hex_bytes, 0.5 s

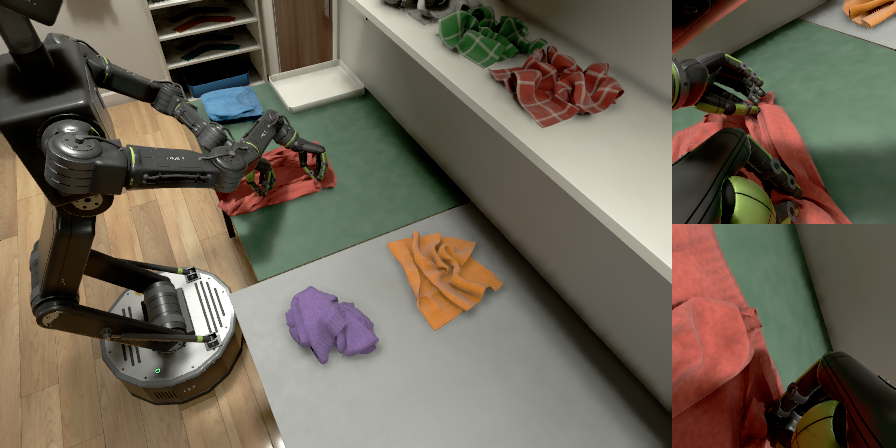R -55 976 1039, 23 85 -48, 92 -2 39, 0, tips 16 35 123, 23 47 125, 4 44 124, -13 47 122, -28 49 109. L -219 972 966, 10 97 -23, -93 1 -36, 0, tips 14 -37 123, 23 -47 125, 4 -56 124, -13 -47 122, -28 -49 109. Base. Camera 1803, 0 76 65, 100 0 0

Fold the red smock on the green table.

8018068118008008009337E160D87F81EA1185C7F79A98297FC95B80180193580A7FA7FD8078008008009767E19D887E8165DC84B7FB6D88267FF6B37F97FE6CA803800800800
